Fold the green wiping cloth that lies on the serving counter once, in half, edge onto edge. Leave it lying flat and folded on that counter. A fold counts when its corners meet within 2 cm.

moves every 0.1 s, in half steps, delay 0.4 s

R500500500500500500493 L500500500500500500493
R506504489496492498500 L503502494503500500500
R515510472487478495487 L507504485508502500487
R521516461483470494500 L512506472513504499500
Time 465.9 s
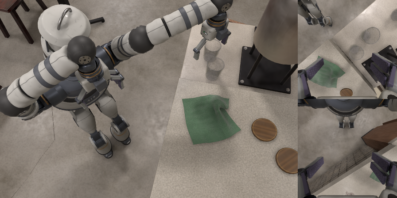C563 R453674343500600500580500561120e396650327 L548690399500600500579500561120e486656385

R524518458480468494492 L515510464516504499494
R527520458480468494500 L515512461517506498500
R529522458480468494494 L515514458518506496494
R531524460480468494500e501512477 L515514455520506495500
R532524461479466492494e499514476 L515514452519506493493
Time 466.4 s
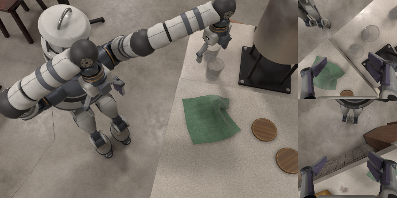C563 R456676337504600491569504573104e396650326 L550691395500600507580496559104e487658383

R534522463480466491500 L514514451517508492500
R535520464482468492494 L510516452517508492494
R535518467480468494500 L505512453514508492500
R535518470480468494494 L505514453513508490494
R533516474482468492500 L503512456512508489500
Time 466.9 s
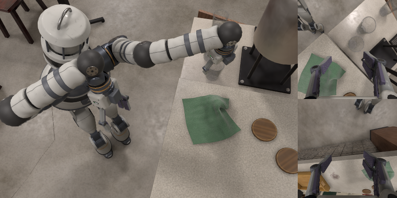C563 R464683326515596476544515589087e397653321 L554695383505597524583482553086e489665376

R535514475482468492493 L500510456512508489494
R536514477482466492500e499514479 L497508459510508488500
R539514480480466494500e501518477 L495508460510510488500
R526510487486476494500 L495506472507508490500
R511504495 Le486490500
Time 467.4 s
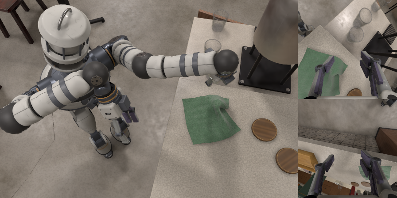C563 R474688318529590467518529594071e396656317 L555698371515592537585468543070e487671369

R503498500499498499500 Le493472515
Le497468523
R500502500 Le501470524
Le502470526
Le505470528
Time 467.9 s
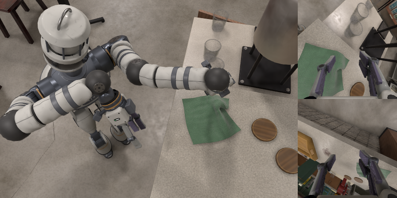C563 R480690314540584464500540592066e396659313 L554700364525587542584459536067e482674365

L500500500e508474528
R501502499499498499494 L500500497499500499493e508478526
R514504495492488497500 L498500486502504493500e493486510
R530510491485476495487 L491504473506508489486
R540512490483468494500 L488504467506512486500
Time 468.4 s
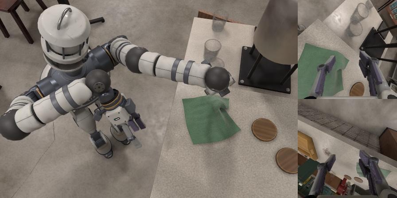C563 R480690315540584463500540592066e396659313 L554700364525588542584459536067e483666371

R541514491483466494483 L487504469506512486485
R541516494480466494500 L484500474505512485500
R541514497482468492500 L482502478505512485500
R527510499489480494500 L489502486502508490500e472486505
R510504499494492497500e503508492 Le505476526
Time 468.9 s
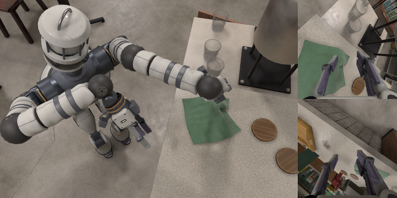C563 R487692313549579463485549586050e397661311 L553700359535584543582451529050e479663372

Le524472537
Le530476538
R500498500 Le531478539
Le537482539
Le539486538
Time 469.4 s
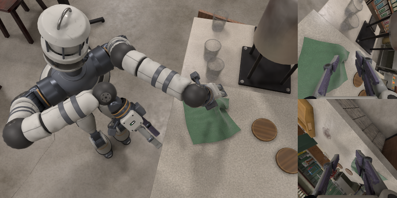C563 R494694312559573464472559576046e398664308 L550701355545579542579443522046e471660372

Le543492537
R501500499500498500494 L499500501500502500494e543494537
R517508500493488498500 L492504497500506494500e540492542
R537512504486476494500 L482506492502512487500e554496557
R548518507483468494500 L476504489500516483500e562504562
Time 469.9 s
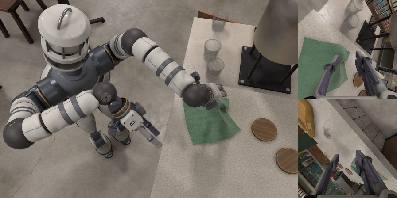C563 R494694312559573464473559576046e398664308 L550701355545579542579443522046e480655382

R554520507480466494500 L476502492496518482500e556508557
R553520510480466494500 L475506496496518482500e545508551
R556522513482466492500 L472514502496520482500e540512545
R558524514480466491500 L472518508496520482500e537514542
R560528517480466491500 L471522511495520483500e534516539
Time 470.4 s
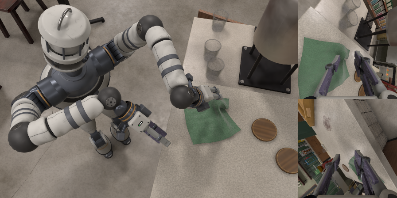C563 R502697313567568469462567564040e400667306 L546701353557574537575435515040e493654395

R562524521480466491500 L469520513493522481500e530514538
R560526523482466492500 L468524516493522484500e527516535
R559522524482466492500 L473522518493520484500e523514530
R559522527482468492500 L474522519495518486500e521516525
R557522531480468491500 L477520516495516489500e519518520
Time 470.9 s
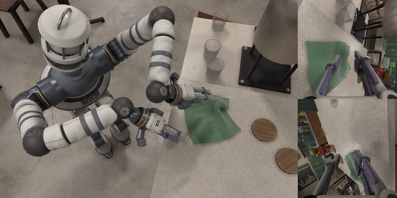C563 R517704317579558480451579537040e408674305 L538705354575563521563423505040e503657408

R553522533482468492500 L481518515496514490500e515514516
R533512521487478495500 L490512510497508494500
hold
hold
hold
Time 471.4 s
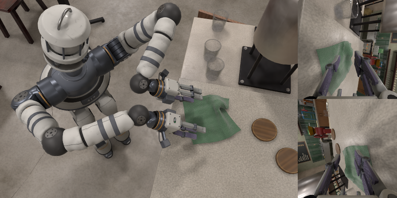C563 R533710324586552496449586507040e417684308 L531710359586551501551414500040e509661416

R502520496 L501522499
R502540493 L501544499
R502548493 L500546497
R500538497 L499536499
R497524500 L497522500
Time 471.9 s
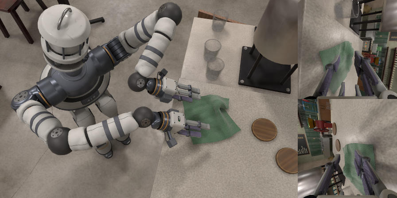C563 R535711326587550500450587500040e420686309 L530711359587550499550413500040e510662417

R494516497500502500500 L497514497
R485512490501506501500 L492508491501504501500
R472506482500512503500e481494483 L483504485501510501500e500502492
R454504472499518501500e468490475 L472500477500514500500e496500487
R443502466500522500500e458484471 L467500468500516500500
